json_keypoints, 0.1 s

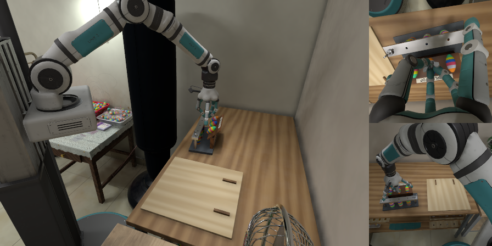R 690 13 154, 0 0 -100, 96 -27 0, 11, tips 0 -14 146, 96 -31 142, 8 11 146, -7 10 146, -96 -32 142. Camera 169 -811 612, 38 80 -46, 90 -43 1
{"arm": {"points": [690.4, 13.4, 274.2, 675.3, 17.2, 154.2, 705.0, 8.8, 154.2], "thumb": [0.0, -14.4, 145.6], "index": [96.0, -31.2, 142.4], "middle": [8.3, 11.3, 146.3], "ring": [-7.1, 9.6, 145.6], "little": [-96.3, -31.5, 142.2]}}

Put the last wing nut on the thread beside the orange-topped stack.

{"arm": {"points": [714.3, 71.4, 261.0, 704.2, 72.6, 141.0, 723.9, 69.0, 141.0], "thumb": [0.0, -6.5, 141.0], "index": [95.8, -31.1, 142.5], "middle": [4.2, 2.3, 141.3], "ring": [-5.1, 5.6, 143.6], "little": [-96.0, -31.4, 142.4]}}
